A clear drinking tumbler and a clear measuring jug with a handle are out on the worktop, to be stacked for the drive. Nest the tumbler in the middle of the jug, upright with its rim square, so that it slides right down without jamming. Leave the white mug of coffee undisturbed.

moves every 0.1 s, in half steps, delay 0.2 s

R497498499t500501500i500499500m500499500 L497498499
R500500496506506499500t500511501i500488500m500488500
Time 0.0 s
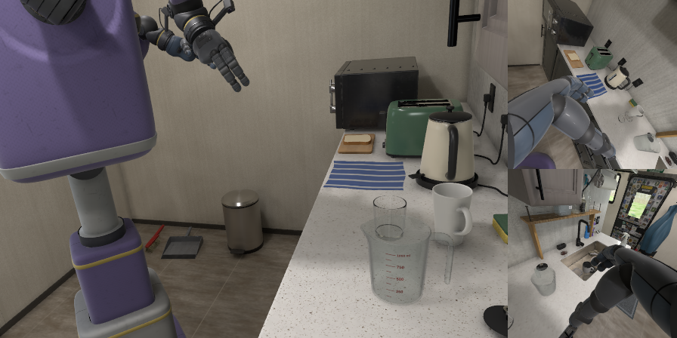C521 R489530457549587500501500400082t517489604i526592607m507592607e472446427 L457528563553543427439459432083t517511604i526408607m507408607e366551598

R503500489518518495500
R508502480529530492500t500514501i500489500m500489500
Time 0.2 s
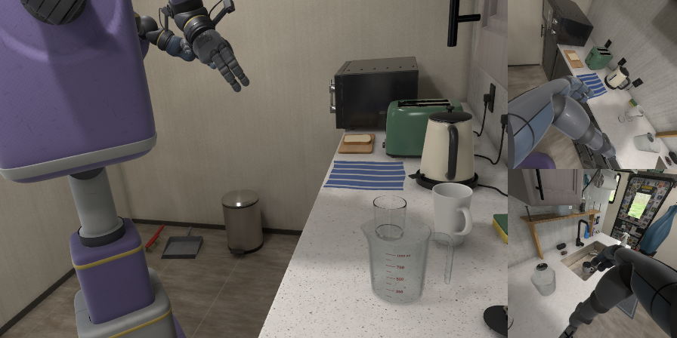C521 R489530457549587500501500400082t517490604i526591607m507591607e472446427 L457528563553543427439459432083t517511604i526408607m507408607e366551598

R510506475537538490500t500506500i500496500m500496500
R512508476544544489500t500505500i500495500m500495500
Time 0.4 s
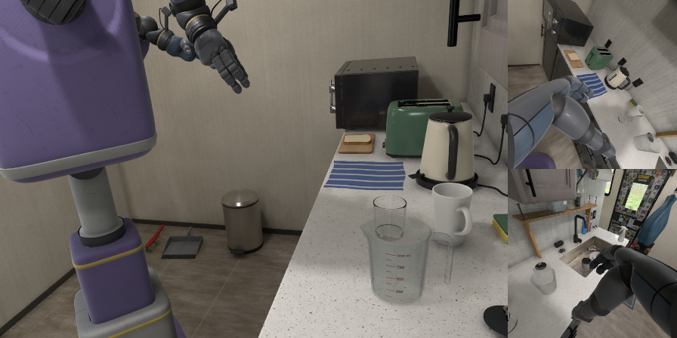C521 R490531456551586503492508401068t517499605i526582607m507582607e470447424 L457528563553543427439459432083t517511604i526408607m507408607e367551598

R514510479548550489500t500504500i500498500m500499500
R513512482551552490500t500513500i500491500m500495500e456568419
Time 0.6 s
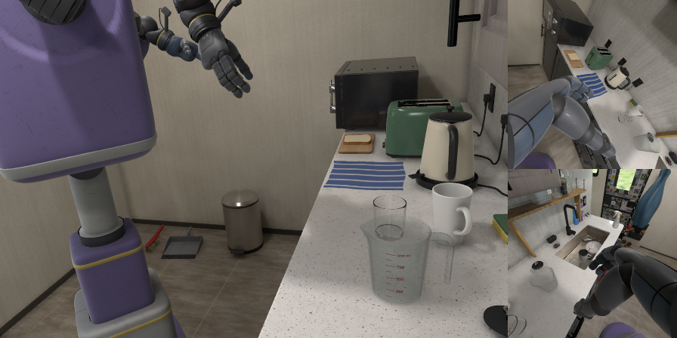C521 R491531454554584507482519404061t517503606i526580607m507580607e467450416 L457528563553543427439459432083t517511604i526408607m507408607e366551598

R512514485553552489500t500505500i500497500m500499500e454580427
R512516489551554490500t500510500i500492500m500496500e457582439
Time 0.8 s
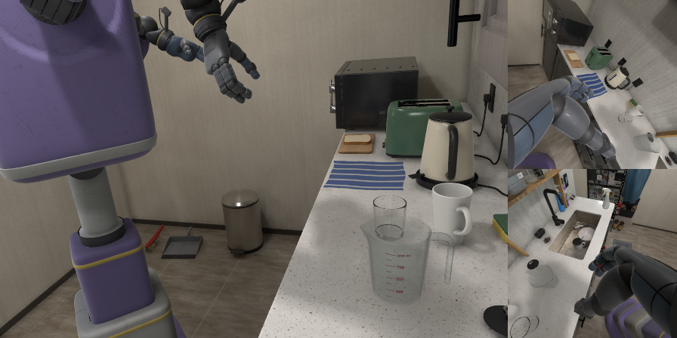C521 R494533451560579512462541417057t517505605i526577607m507577607e463455407 L457528563553543427439459432083t517511604i526408607m507408607e366551598

R515518495549554491500t500494500i500501500m500501500
R517518498550554492500
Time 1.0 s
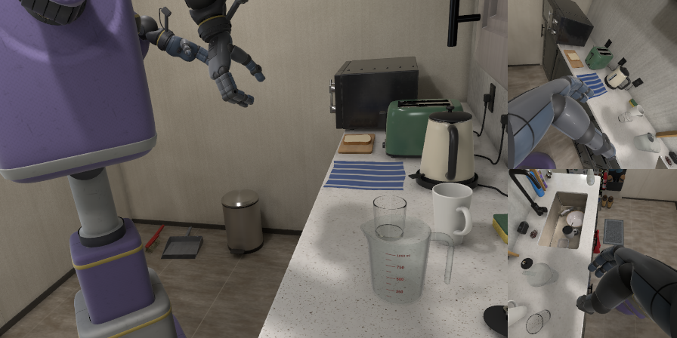C521 R495534450565575514452554431048t517511606i526575607m507575607e458464398 L457528563553543427439459432083t517511604i526408607m507408607e367551598

R518518500550552492500
R518518500550554492500e460580478
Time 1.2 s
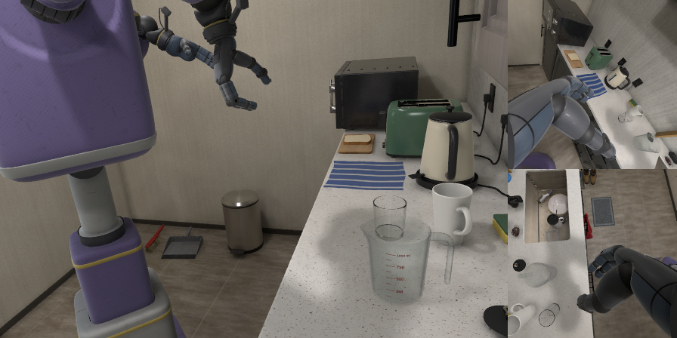C521 R498537450571569513440569459047t517511606i526574607m507574607e453472393 L457528563553543427439459432083t517511604i526408607m507408607e366551598

R519518502549554495500e463576485
R522516504550554497500e466568490
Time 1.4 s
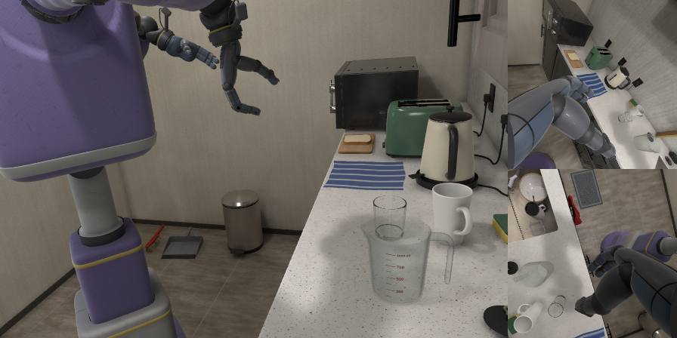C521 R500539450575565511437576486053t517506606i526575607m507575607e449481389 L457528563553543427439459432083t517511604i526408607m507408607e366551598

R525514505550554497500e469560496
R528512506550554497500e470558499
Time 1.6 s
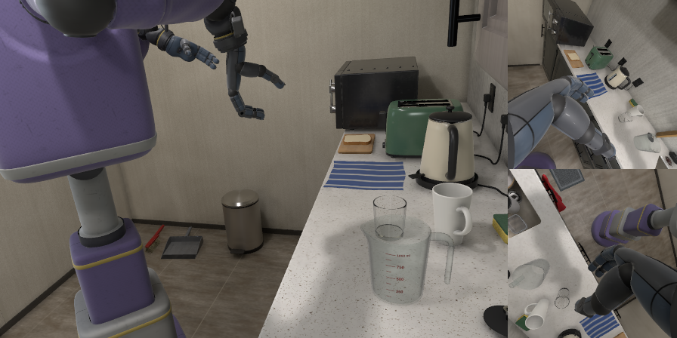C521 R502541450578562507438577513054t517506606i526575607m507575607e444490387 L457528563553543427439459432083t517511604i526408607m507408607e366551598

R530510507550554497500e473558505
R534510510550552497500e478558509
